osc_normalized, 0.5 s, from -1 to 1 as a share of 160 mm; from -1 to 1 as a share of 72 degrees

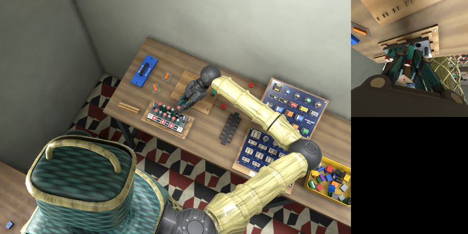R 610 -23 915, -38 36 -85, -69 -72 0, 17. Base. Camera 64 -168 2269, 33 11 -94, 34 -94 1

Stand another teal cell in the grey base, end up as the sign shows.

[-0.066, 0.012, -0.045, 0.121, 0.111, -0.081, 1.00, 0.000, 0.000, 0.000]
